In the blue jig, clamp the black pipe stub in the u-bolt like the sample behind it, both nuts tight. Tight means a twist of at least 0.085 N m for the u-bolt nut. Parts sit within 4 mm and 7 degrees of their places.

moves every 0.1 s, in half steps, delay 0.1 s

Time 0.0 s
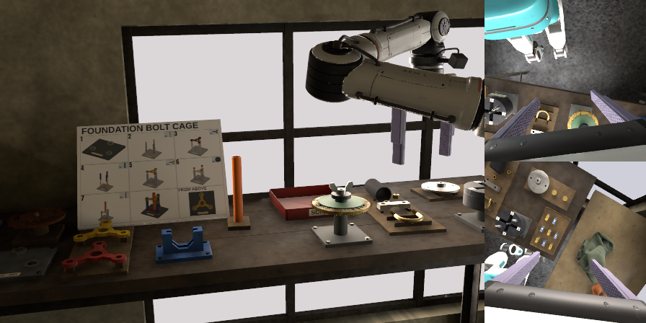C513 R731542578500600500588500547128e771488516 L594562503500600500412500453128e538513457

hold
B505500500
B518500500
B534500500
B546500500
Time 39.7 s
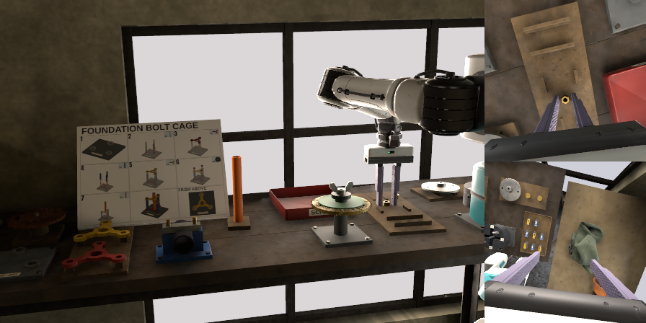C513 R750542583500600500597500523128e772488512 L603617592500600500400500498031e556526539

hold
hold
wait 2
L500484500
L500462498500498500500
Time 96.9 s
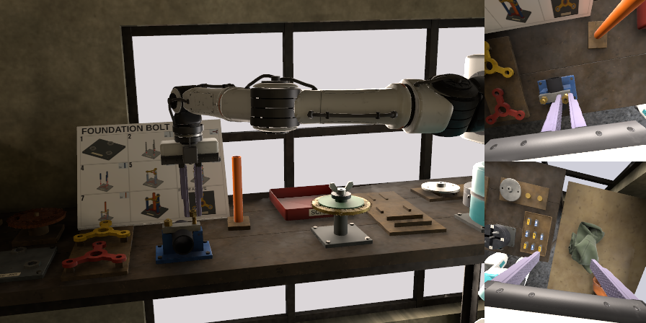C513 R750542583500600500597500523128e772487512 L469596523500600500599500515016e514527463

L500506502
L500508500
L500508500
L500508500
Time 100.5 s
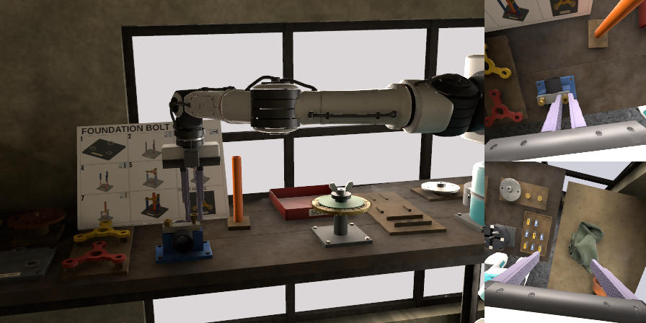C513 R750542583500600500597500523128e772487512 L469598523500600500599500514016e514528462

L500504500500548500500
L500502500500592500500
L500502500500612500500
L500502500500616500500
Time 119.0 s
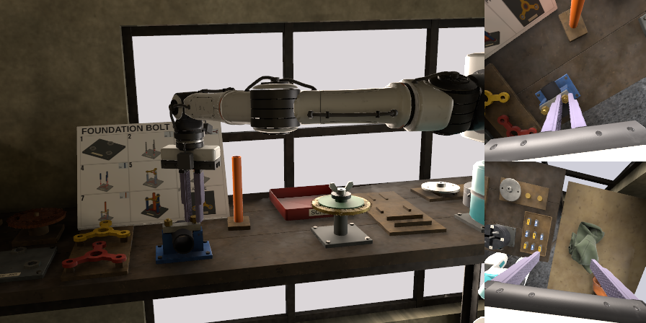C513 R750542583500600500597500523128e772487512 L469600523500600499594500465016e514528463

L500500500500616500500
L500500500500616500500
L500500500500616500500
L500500500500616500500
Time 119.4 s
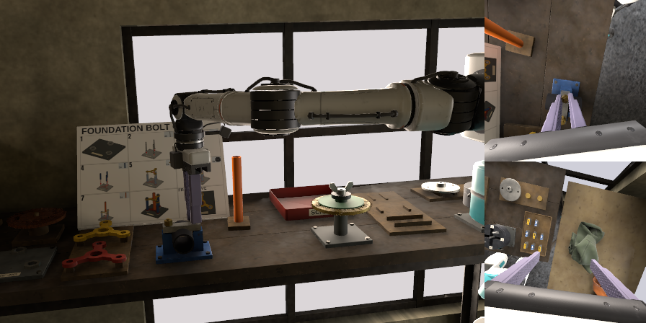C513 R750542583500600500597500523128e772487512 L469600523500600500533500406016e514528462

L500500500500616500500
L500500500500616500500
L500500500500616500500
L500500500500616500500
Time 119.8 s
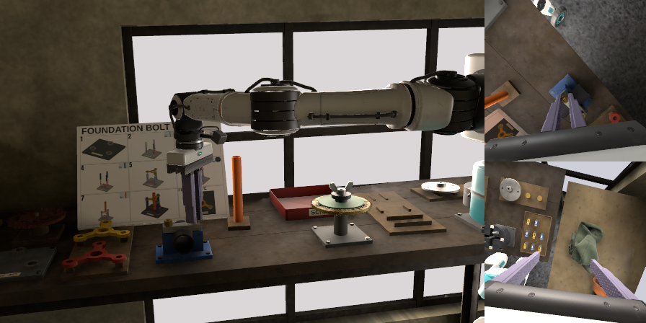C513 R750542583500600500597500523128e772487512 L469600523500600500448500415016e514528462

L500500500500616502500
Re500500500 L500500500500616502500e500492500
L500500500500616500500
L500500500500616500500
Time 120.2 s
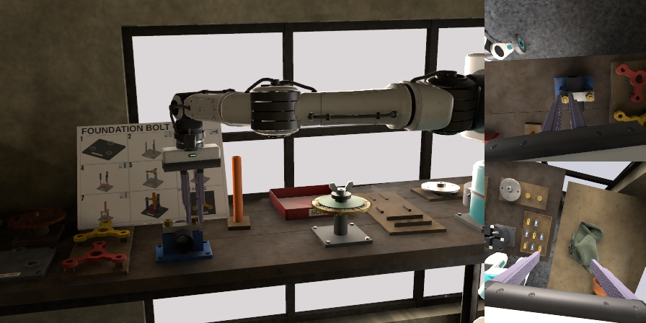C513 R750542583500600500597500523128e772487512 L469600523500600500401500485016e514528462

L500500500500616502500
L500500500500616502500
L498500500500616500500
L498500500500616500500
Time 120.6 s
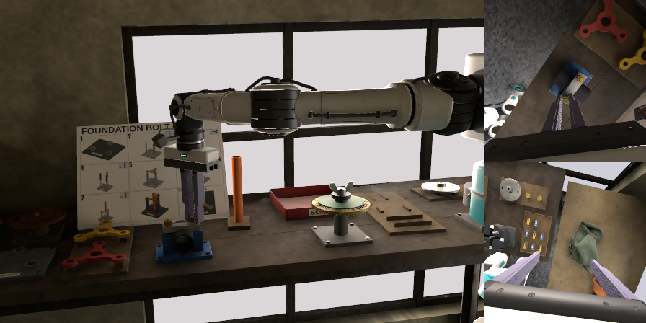C513 R750542583500600500597500523128e772487512 L469600523500600500426500567016e514528462

L498500500500616500500
L500500500500616502500
L500500500500616502500
L498500500500608500510
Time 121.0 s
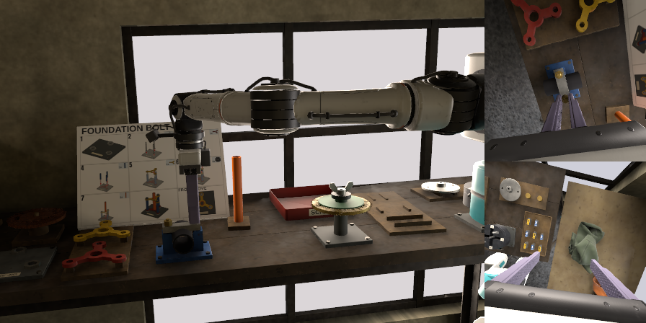C513 R750542583500600500597500523128e772487512 L469600523500600500504500600016e514528463

L498500500500566500509
L500500500502524500500
hold
hold
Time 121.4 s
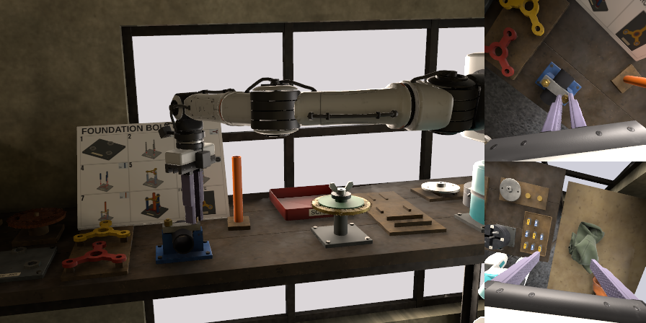C513 R750542583500600500597500523128e772487512 L469600523500600499553500585016e514528463

hold
L500500500500490500500
L500500500500450500500
L500500500500408500500
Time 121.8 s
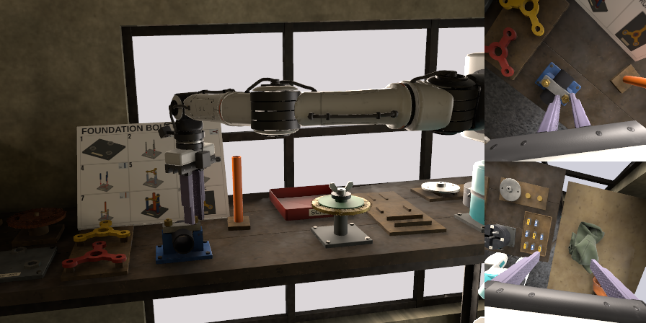C513 R750542583500600500597500523128e772487512 L469600523500600500553500585025e514528462

L500500500498390500500
L500500500498386500500
L500500500500386500500e500494500
L500500500500386500500
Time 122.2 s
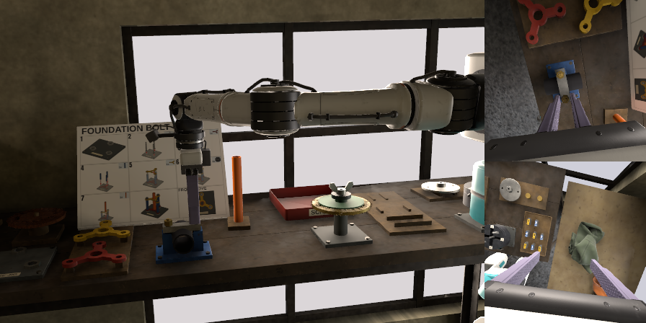C513 R750542583500600500597500523128e772487512 L469600523500600500477500597025e514529463

L500500500500384500500
L500502500500384500500
L500500500500386500500
L500500500500386500500
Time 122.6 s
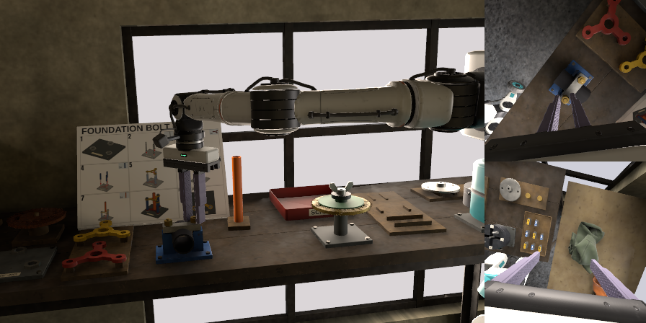C513 R750542583500600500597500523128e773487512 L469600523500600500411500545025e514528463

L500500500500386500500
L500500500500386500500
L500500500500384500500
L500500500500384500500
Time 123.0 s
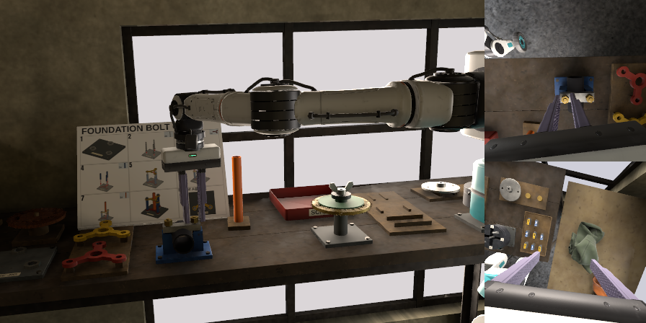C513 R750542583500600500597500523128e773487512 L469600523500600500408500461025e514528462

L500500500500386500500
L500500500500386500500
L500500500500386500500
L500500500500386500500
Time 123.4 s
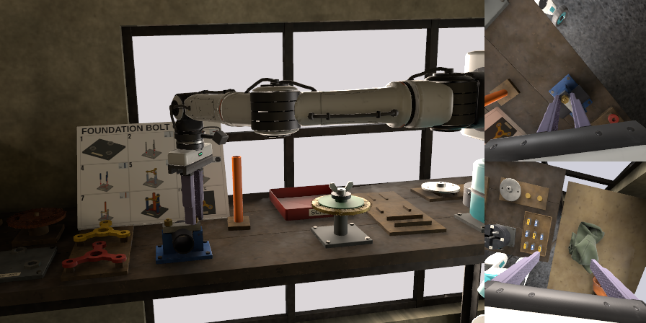C513 R750542583500600500597500523128e773487512 L469600523500600500471500404025e514528462

Re498500500 L500500500500384500500e500492500
L500500500500384500500
L500498500502378500500
L500500500500382500500
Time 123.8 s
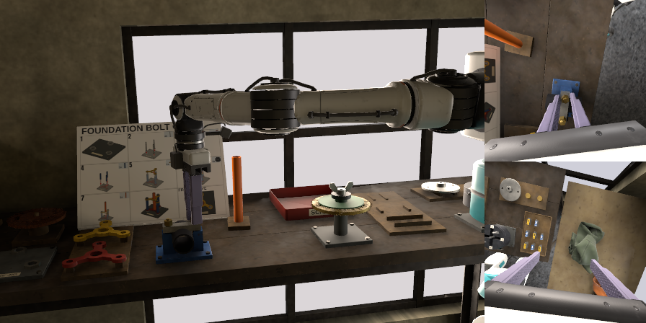C513 R750542583500600500597500523128e772487512 L469600523500600500542500409025e514528463

L500500500500384500500
L500500500500392500475
L500500500500434500500
L500500500500478500500
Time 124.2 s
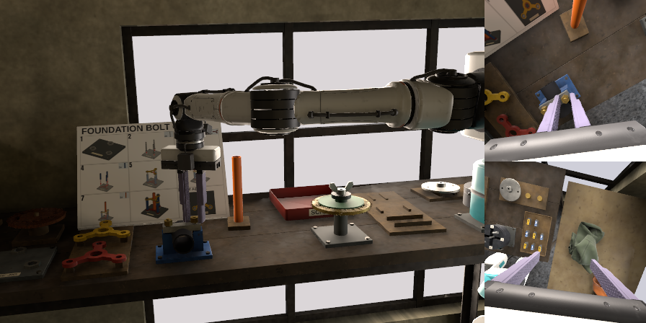C513 R750542583500600500597500523128e772487512 L469600523500600500599500486025e514528463

hold
hold
hold
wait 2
L500500500500548500500
